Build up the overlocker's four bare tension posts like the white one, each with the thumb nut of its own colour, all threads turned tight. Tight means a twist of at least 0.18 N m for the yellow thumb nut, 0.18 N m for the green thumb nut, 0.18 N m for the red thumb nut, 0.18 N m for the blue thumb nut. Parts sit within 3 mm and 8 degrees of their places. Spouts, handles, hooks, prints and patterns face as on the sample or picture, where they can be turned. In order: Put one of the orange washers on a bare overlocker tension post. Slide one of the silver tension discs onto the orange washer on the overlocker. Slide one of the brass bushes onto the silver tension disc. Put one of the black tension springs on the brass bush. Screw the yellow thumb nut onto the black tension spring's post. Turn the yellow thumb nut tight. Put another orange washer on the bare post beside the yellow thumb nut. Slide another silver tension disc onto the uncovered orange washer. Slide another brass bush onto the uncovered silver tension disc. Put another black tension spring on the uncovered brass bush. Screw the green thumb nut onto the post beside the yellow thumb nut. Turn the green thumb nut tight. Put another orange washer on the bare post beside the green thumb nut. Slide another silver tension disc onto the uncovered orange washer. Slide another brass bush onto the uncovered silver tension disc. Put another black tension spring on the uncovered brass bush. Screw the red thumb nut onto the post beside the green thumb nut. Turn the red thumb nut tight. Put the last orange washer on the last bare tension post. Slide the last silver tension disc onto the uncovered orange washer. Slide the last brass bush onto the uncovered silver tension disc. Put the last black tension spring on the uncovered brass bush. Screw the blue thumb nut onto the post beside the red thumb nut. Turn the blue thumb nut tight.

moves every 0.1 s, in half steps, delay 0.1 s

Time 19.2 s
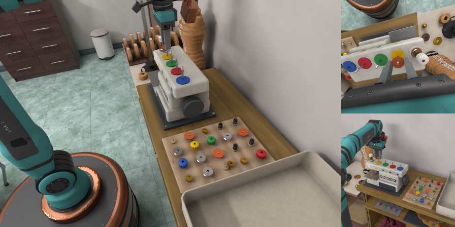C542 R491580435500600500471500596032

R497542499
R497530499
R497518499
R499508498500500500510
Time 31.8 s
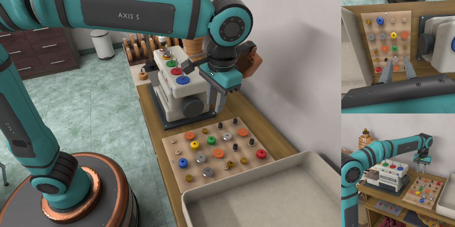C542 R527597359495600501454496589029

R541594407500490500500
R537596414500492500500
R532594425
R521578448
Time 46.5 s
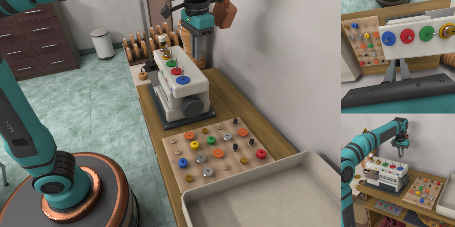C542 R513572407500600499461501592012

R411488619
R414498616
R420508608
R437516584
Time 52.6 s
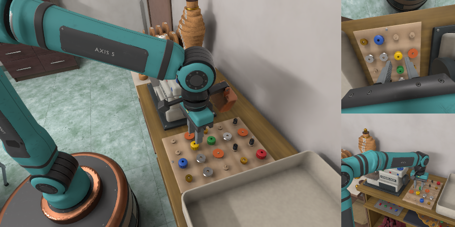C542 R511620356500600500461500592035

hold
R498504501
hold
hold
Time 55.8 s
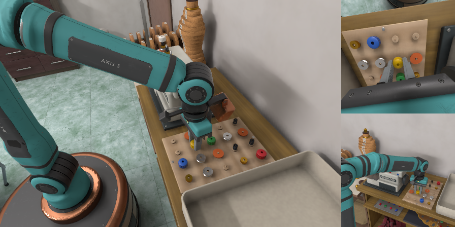C542 R511624356500600500461500592025

R496376512500474500500
R492362520500464500500
R491358533500456500500
R487360545500452500500
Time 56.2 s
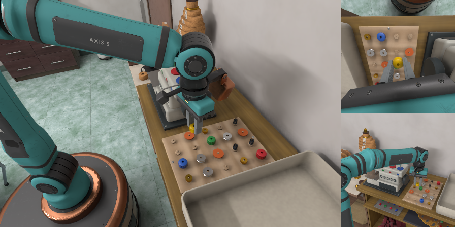C542 R510603359500600500446500584025

R484368561500450500500
R478374576500450500500
R476388592500450500500
R472400604500450500500
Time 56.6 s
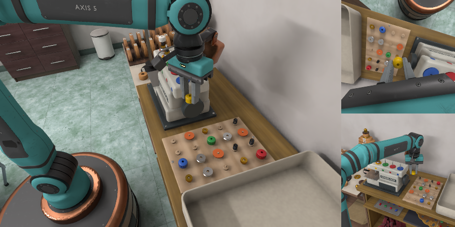C542 R507583370500600499425501566025

R469414615503450501500
R466426625503450501500
R465442632503448501500
R464454636500448500500
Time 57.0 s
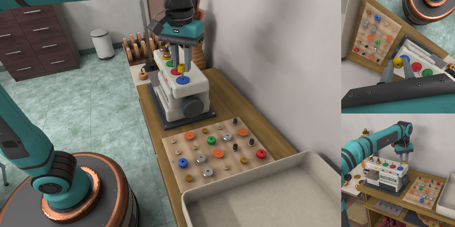C542 R503571389500600500409500542025

R464468641500448500500
R464478643502450499500
R464490643503450501500
R464502641503452501500
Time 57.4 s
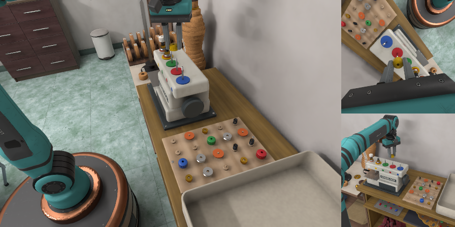C542 R497566411500600499401501514025

R464516636501458502500
R468528624500466500500
R476536592502478499500
R485538559503482501500
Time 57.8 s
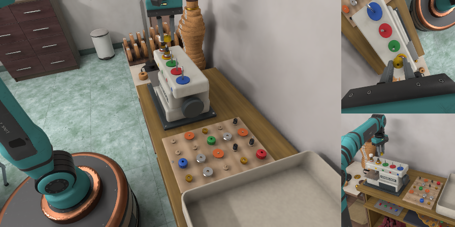C542 R492570431500600499400500494025

R491528529503454501500
R495516510501418502500
R497504503500388500500
R498500501500376500500
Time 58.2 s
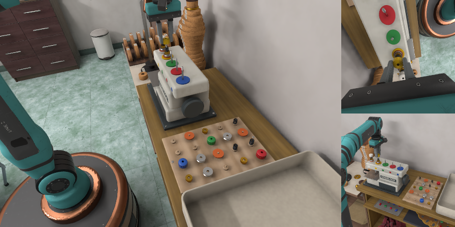C542 R491574435500600500409500458025

R500498500500370500500
R499498498500368500500
R499498498500368500500
R497498499500368500500
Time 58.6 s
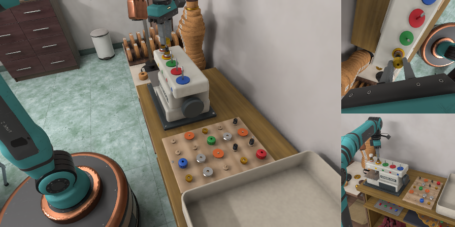C542 R491574435500600500460500408025

R497498499500368500500
R497498499500374500500
R497496499500408500500
hold
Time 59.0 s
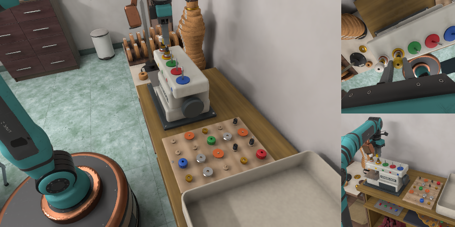C542 R491574435500600500527500404025

hold
R500498500
R500498500500498500500
hold
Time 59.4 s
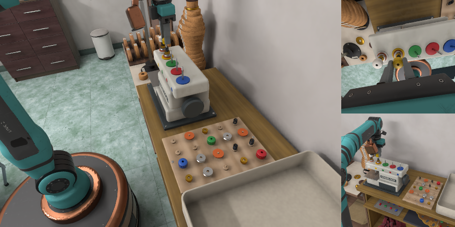C542 R492574435500600500535500406025

R497498499
R497500499
R497502497
R497506499
R497508499
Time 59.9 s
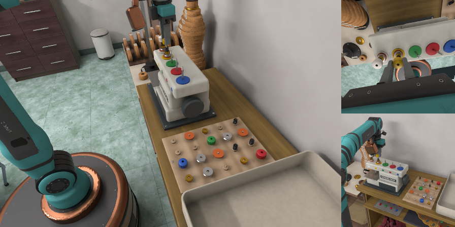C542 R491574435500600500535500406025

R497510499
R497510499
R497508499500522500500
R498506501500562500500
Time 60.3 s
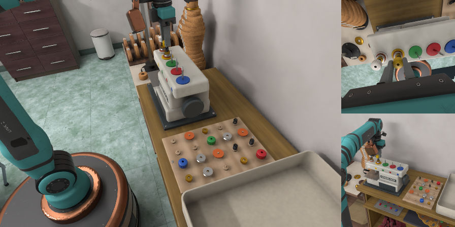C542 R491576435500600500533500406025

R497502499500602500500
R497502499500630500500
R497502499500644500500
R497502499500650500500
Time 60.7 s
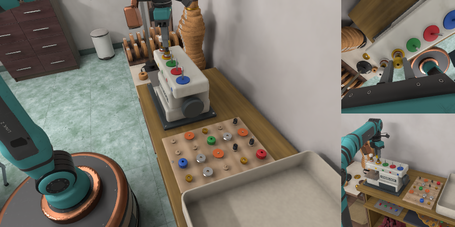C542 R491576435500600500472500404025

R497502499500650500500
R497502499500650500500
R497502499500650500500
R497502499500652500500
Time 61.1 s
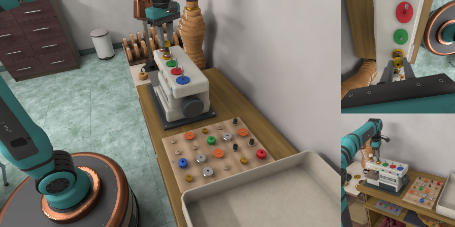C542 R491576435500600500410500456025

R497502499500652500500
R497502499500652500500
R497502499500652500500
R497502499500652500500
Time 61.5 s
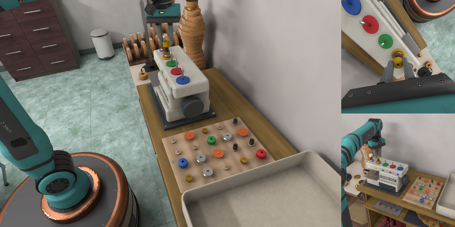C542 R491576435500600500407500538025

R497502499500652500500
R497502499500652500500
R497502499500652500500
R497502499500650500500
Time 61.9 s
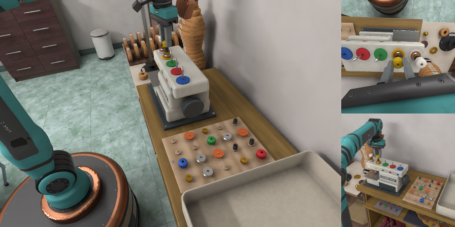C542 R491576435500600500466500594025

R497502499500650500500
R497502499500652500500
R497502499500652500500
R497502499500652500500
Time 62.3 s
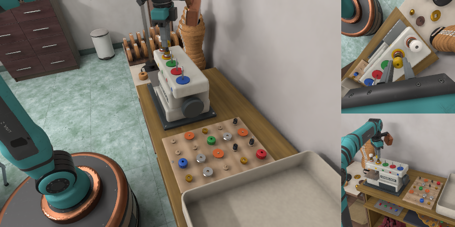C542 R491576435500600500547500588025

R497502499500652500500
R497502499500652500500
R497502499500652500500
R498502501500650500500
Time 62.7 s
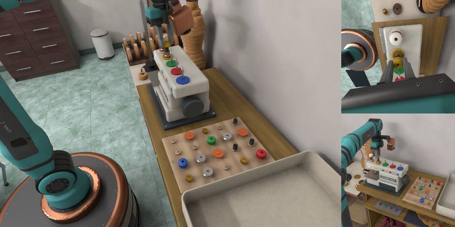C542 R491576435500600500597500524025

R498502501500650500500
R498502501500652500500
R498500501500634500500
R498500501500600500500
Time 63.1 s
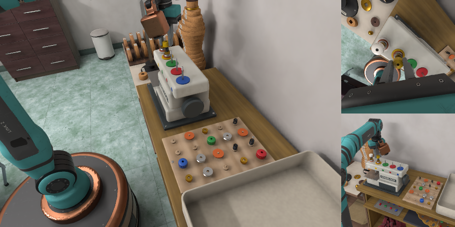C542 R491576435500600500584500445025

R497500499500562500510
R497500499500532500509
R497500499
hold
